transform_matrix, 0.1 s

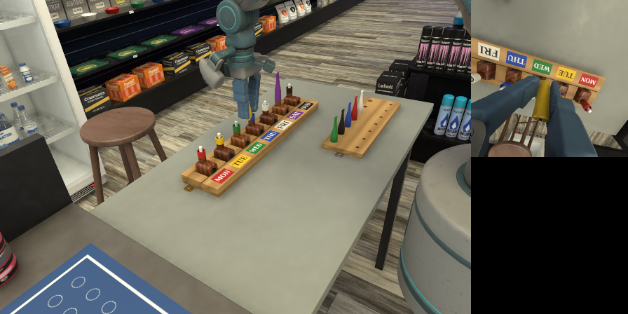R 599 146 147, -1 1 -100, -28 96 1, 19. Base. Camera -75 642 559, 69 -47 -55, -60 -80 -8
matrix: -0.959 -0.284 -0.011 0.599 -0.284 0.959 0.009 0.146 0.008 0.011 -1.000 0.147; gripper: 0.019
base: 0.000 0.000 0.000

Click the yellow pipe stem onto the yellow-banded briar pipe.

matrix: -0.958 -0.286 -0.009 0.611 -0.286 0.958 0.017 0.196 0.004 0.019 -1.000 0.139; gripper: 0.000
